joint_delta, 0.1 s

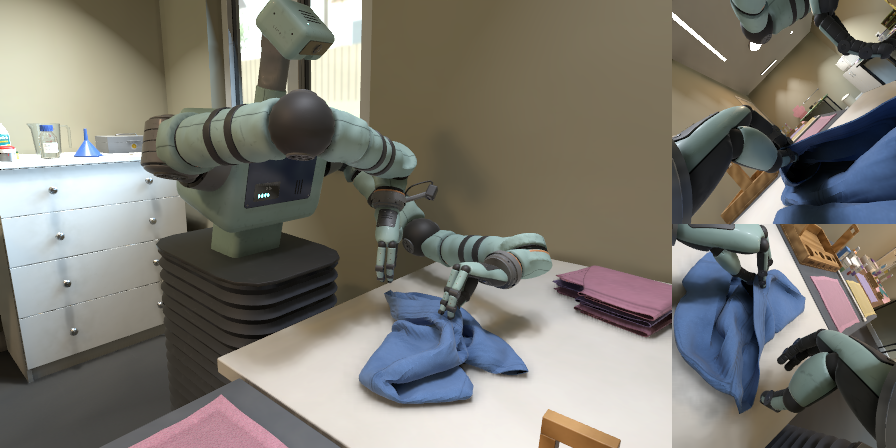R joints 114 22 -88 105 -132 124 -54, 407 30 90, -7 17 -98, 42 -89 -19, 40, tips 13 13 104, 18 65 105, 3 66 105. L joints 58 14 -11 64 131 -98 -46, 557 -22 73, -13 -69 -71, 12 70 -70, 0, tips 13 -35 104, 18 -41 105, 3 -38 105. Torso joints 150. Base. Camera 863 -608 366, -66 71 -23, 73 68 1

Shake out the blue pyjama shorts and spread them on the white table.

R490489511471508525539501t500500500i500500500m500500500 L500500500501500500500500t504472485i497519490m502509494 B500500500
